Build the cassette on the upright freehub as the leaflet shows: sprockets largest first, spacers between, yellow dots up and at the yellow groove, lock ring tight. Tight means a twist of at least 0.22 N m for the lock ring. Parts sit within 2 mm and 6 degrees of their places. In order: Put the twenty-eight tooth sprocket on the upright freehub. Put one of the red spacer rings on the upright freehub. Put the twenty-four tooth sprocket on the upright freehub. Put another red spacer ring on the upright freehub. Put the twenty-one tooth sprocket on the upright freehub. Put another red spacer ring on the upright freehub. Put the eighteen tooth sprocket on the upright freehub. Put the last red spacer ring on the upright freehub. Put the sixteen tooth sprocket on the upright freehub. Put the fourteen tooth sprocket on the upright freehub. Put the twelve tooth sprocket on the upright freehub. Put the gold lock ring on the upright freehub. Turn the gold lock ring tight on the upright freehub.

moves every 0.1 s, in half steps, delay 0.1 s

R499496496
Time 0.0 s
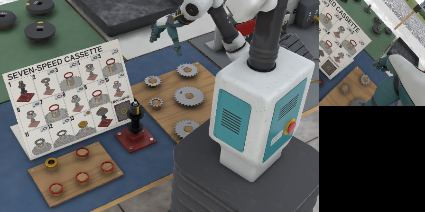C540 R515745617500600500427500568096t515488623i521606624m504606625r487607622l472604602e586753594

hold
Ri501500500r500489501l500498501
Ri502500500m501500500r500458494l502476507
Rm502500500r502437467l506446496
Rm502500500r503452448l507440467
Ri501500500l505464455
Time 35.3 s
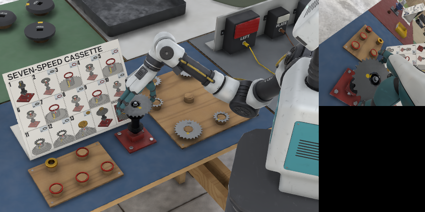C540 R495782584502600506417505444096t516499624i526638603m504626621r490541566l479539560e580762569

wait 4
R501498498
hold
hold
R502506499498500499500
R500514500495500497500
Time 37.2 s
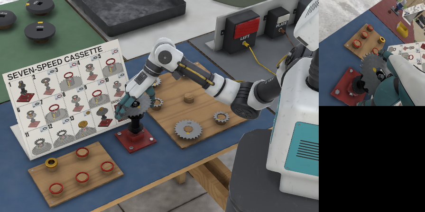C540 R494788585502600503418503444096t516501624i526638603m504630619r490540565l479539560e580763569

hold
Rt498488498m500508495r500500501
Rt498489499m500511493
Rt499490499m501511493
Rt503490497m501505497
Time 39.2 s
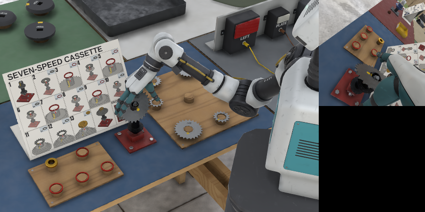C540 R495782585503600503418504444096t520483621i526634607m504635617r491540566l479539560e580762570

R501452496i500504496
R499464498m500500501
R499480498i500504496
R501490498i500504496
Ri500504496
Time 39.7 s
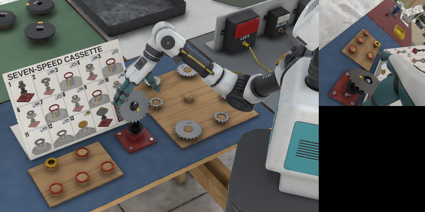C540 R495773585503600503418504444096t521482621i525637604m504637616r491540566l479539560e577759573

hold
hold
hold
R498494494505502495500t495511504i499485513m502475509
R495492491510506491500t494519504i498453525m503458509
R492490486519512484500i498459521
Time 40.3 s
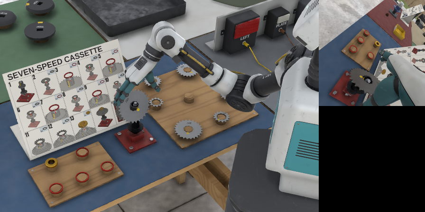C540 R495773585505600504417506444096t519484622i525637604m504630620r491540566l479539560e576759572

R491490484524516481500t499510501i499474509
R488490480528518480500i500490501m500495500
R490494480528516480500t500505500i500493500m500495500
R490498480530516479500t500509498i500488500m500487500
R491500482530516481500t500498498i500500501m500498500
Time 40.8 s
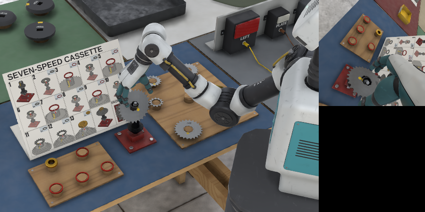C540 R493772582521596520414528458074t515504626i524592625m507593625r491540566l479539560e561761555

R493504483530516481500i500503500m500503500
R494508485533516483500
R496510485534516482500
R496510487533514485500i500501500
R497510490527510486500
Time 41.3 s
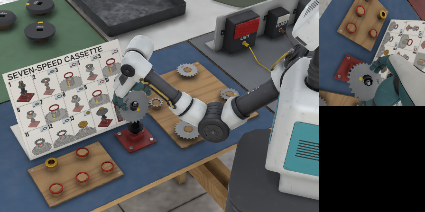C540 R491773579539583539415549480074t515502624i524591625m507592625r491540566l479539560e551759537

R500508494522508490500
R501502496513504494500
hold
R501498498
hold
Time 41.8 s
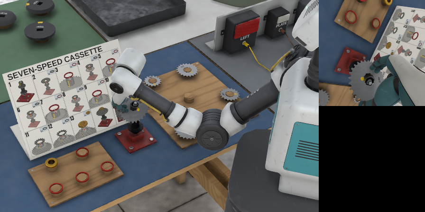C540 R491775578548573548418558494075t515502624i524592625m507592625r491540566l479539560e549758530

hold
Ri497502500m497512499
Ri499513497m498513499
Rm498513498
Ri501512497m500513498
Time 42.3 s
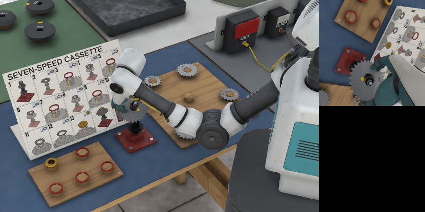C540 R491775578548573548418558494082t515502624i522597625m505602625r491540566l479539560e549758529

Ri501512496m500513497
Ri501512495m500513496
Ri501512495m500511496
Ri501511494m500508497
Ri501511493m500506498
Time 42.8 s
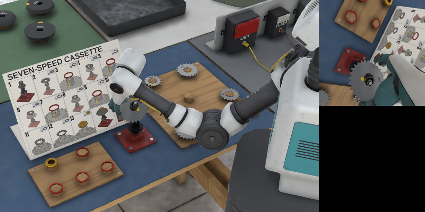C540 R491775578548573548418558493096t515502624i523618618m504622620r491540566l479539560e549758529

Ri501510493m500504499
Ri501510492m500503499
Ri501510492m500503500
Ri501507494m500503500
R504500499m500503499
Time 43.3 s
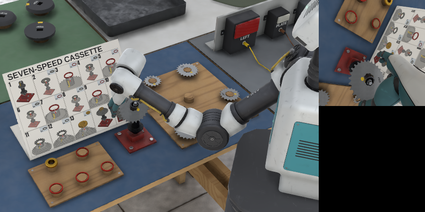C540 R491775578548573548418557493096t515502624i525635606m504629618r491540566l479539560e549758529

R507508504502500499500m500504498
R510514507502502499500m500504498
R511516511m500503499
R511516509m500503499
R511516509m500503499
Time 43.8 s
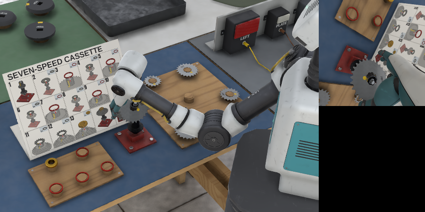C540 R493778580549573549419558495096t515502624i525638603m504635616r491540566l479539560e551760530

R508514506
R501510504
hold
R498500499
hold
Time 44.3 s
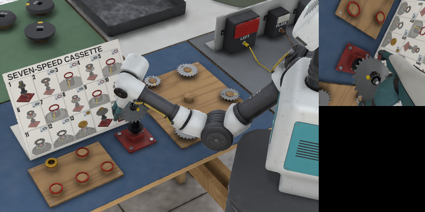C540 R494782582549573548419558495096t515501624i525638603m504638615r491540566l479539560e553761532

hold
hold
R499496496501500502500
R499496496499498504500
hold
hold
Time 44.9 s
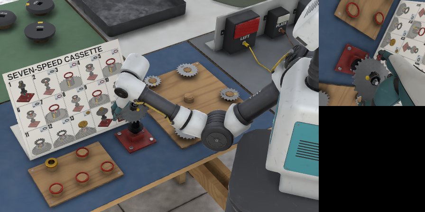C540 R493782582547574549418556494096t516500624i525638603m504638615r491540566l479539560e553761532

hold
Rm500491505
hold
Rm500492504
Rm500496502
hold
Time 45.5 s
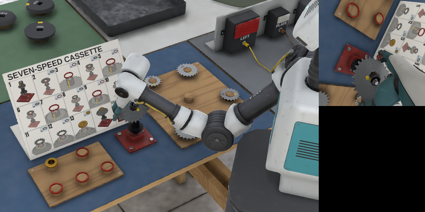C540 R493782582547574549418556494096t516500624i525638603m504629619r491540566l479539560e554762532

Rm500497501
Rm500496501
Rm499495502
Rm499495502
R501496498m499495503
Rm500496503
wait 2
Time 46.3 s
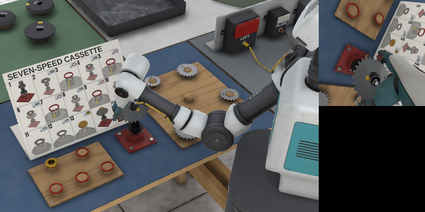C540 R493782582547574549418556494096t516500624i525638603m503627621r491540566l479539560e554762532

hold
R501496498497500503500
R502494499493500506500
R504494501490500509500
R504492501489500513500
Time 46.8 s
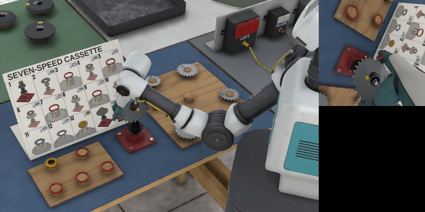C540 R493781582545577546416554492096t516500624i525638603m503627621r491540566l479539560e554762533

R504490501486500516500
R504490501482500517500
R507490502482500517500
R507492502483500515500
R504494499489500511500
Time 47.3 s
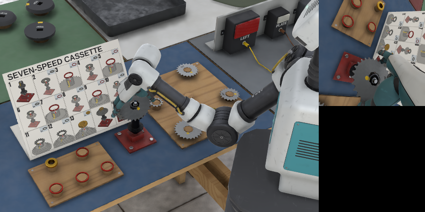C540 R494781583533587535410540485096t516500624i526638603m503627621r491540566l479539560e559764539

R501496498
hold
hold
hold
hold
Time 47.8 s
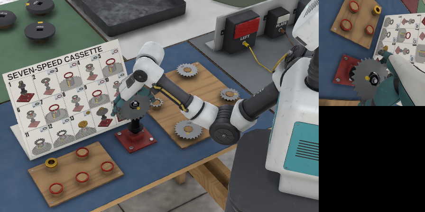C540 R494781582530590532408537484096t516500624i526638603m503627621r491540566l479539560e561765542

R502494499
hold
hold
hold
R502494499492502508500
R504492501485502514500
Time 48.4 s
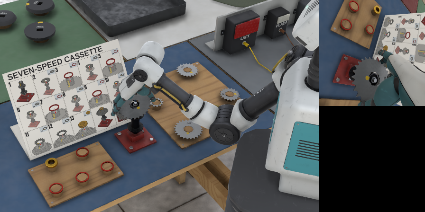C540 R494781583530590532408537484096t516500624i526638603m503627621r491540566l479539560e561765542

R507492502481500520500
R507494502479500520500
R507496502479500522500
R504496501479500520500
R504496501482500517500
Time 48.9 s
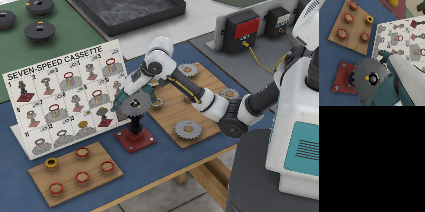C540 R494780583516597518404520480096t516500624i526638603m503627621r491540566l479539560e571767553

R504496501485500514500
R504496499491500511500
hold
hold
hold
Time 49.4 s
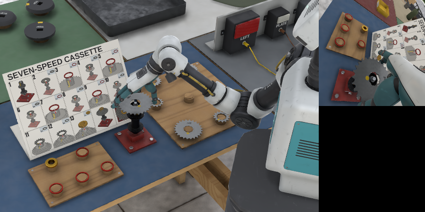C540 R495780583505600507403507479096t516500624i526638603m503627621r491540566l479539560e580767561

hold
R501496498496506501500
R501496498490512503500
R503498497487514504500
R503500497488514503500
